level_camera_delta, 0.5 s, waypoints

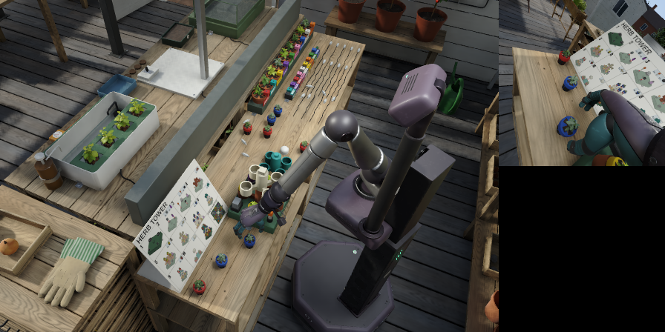R 39 1362 839, 0 100 0, -96 0 -27, 69, tips 15 5 124, 24 88 125, 6 89 126, -10 40 66, -21 39 59. Base. Camera 1461, 2 75 66, 100 -3 0

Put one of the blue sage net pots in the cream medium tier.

R500536500500502500486t500507500i500491500m500491500r500500500l501500500 B500499500
